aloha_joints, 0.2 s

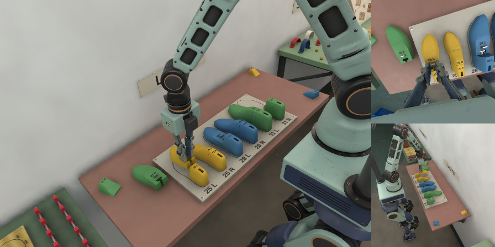R joints -32 28 4 119 -4 33 40, 371 248 98, 0 0 -100, -1 -100 0, 15. Torso joints 376. Base. Camera -107 616 724, 60 -48 -64, -68 -73 -10
[-0.566, 0.493, 0.076, 2.069, -0.071, 0.579, 0.699, 0.11, 0.376, 0.000, 0.000, 0.000]

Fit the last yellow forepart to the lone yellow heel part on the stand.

[-0.581, 0.497, 0.068, 2.089, -0.067, 0.555, 0.731, 0.00, 0.376, 0.000, 0.000, 0.000]
